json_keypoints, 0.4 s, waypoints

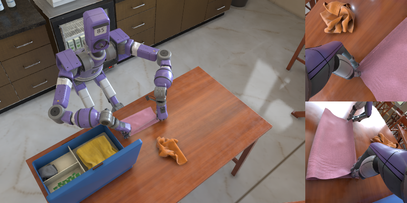R 567 -104 21, -2 -3 -100, 53 85 -4, 0, tips 14 41 126, 22 51 126, 3 49 127, -13 47 122. L 592 142 22, -35 10 -93, -89 26 37, 0, tips 14 -41 125, 22 -50 125, 4 -45 124, -12 -47 121. Base. Camera 1401 -586 1486, -49 41 -77, 61 79 3
{"right": {"points": [568.6, -100.7, 141.1, 561.2, -112.8, 21.5, 571.9, -95.9, 20.8], "thumb": [13.6, 41.3, 125.6], "index": [21.7, 50.6, 125.8], "middle": [2.7, 48.8, 127.0], "ring": [-12.7, 47.3, 121.6]}, "left": {"points": [634.1, 130.1, 133.9, 582.9, 144.8, 25.9, 600.8, 139.6, 18.6], "thumb": [14.1, -40.6, 124.7], "index": [21.6, -50.0, 125.5], "middle": [3.9, -44.7, 124.4], "ring": [-12.2, -46.5, 121.5]}, "base": [0.0, 0.0, 0.000]}

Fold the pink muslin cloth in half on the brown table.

{"right": {"points": [569.9, -100.9, 137.4, 562.6, -113.2, 17.8, 573.3, -96.3, 17.1], "thumb": [16.7, 57.3, 120.3], "index": [20.1, 39.8, 121.9], "middle": [3.9, 42.8, 124.0], "ring": [-12.7, 47.8, 121.6]}, "left": {"points": [636.2, 129.4, 130.0, 584.3, 144.2, 22.3, 602.1, 139.0, 14.9], "thumb": [16.4, -54.0, 119.9], "index": [20.3, -41.5, 122.0], "middle": [4.2, -43.0, 123.5], "ring": [-12.2, -47.1, 121.4]}, "base": [0.1, 0.0, 0.000]}
